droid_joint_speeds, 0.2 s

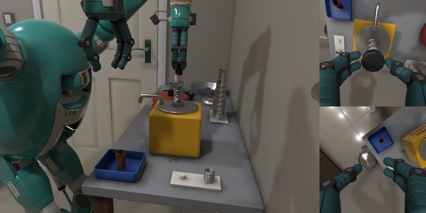R joints 140 86 -79 110 121 -106 -9, 417 -251 290, 0 -1 -100, 38 92 -1, 40, tips 0 -29 145, 12 28 147, -12 28 146. L joints 159 34 -114 70 -40 84 156, 518 -21 268, 1 0 -100, -20 98 0, 44, tips 0 32 145, 12 -30 146, -12 -30 146. Torso joints 385. Camera 690 -731 368, -29 91 -31, 95 31 1

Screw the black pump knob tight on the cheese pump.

[0.00, -0.01, 0.00, 0.00, 0.00, 0.00, 0.00, 0.68, 0.000, 0.000, 0.000, 0.000, 0.000, 0.000, 0.000, 0.000, 0.000, 0.04, -0.03, -0.11, -0.02, 0.09, -0.02, 0.58, 0.65, 0.000, 0.000, 0.000, 0.000, 0.000, 0.000, 0.000, 0.000, 0.000, 0.001]
